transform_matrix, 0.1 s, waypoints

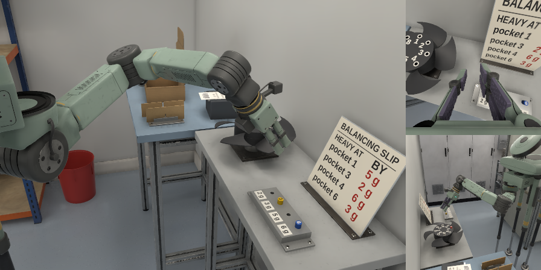R 755 -148 140, 62 0 -79, -1 -100 0, 27. Camera 212 -692 535, 46 76 -45, 86 -52 1
matrix: 0.788 -0.008 0.615 0.755 -0.008 -1.000 -0.003 -0.148 0.615 -0.002 -0.788 0.140; gripper: 0.027

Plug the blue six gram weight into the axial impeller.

matrix: 0.794 -0.008 0.608 0.732 -0.004 -1.000 -0.008 -0.199 0.608 0.004 -0.794 0.133
